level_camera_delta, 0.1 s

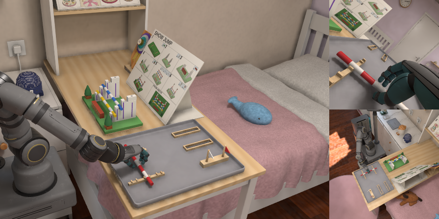R -38 770 916, 24 93 28, 83 -34 44, 21, tips 13 22 104, 20 56 105, 5 56 105. Base. Camera 796, 4 52 86, 100 -7 0

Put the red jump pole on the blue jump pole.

R500500500500500500494t500505500i500496500m500495500 B500500500
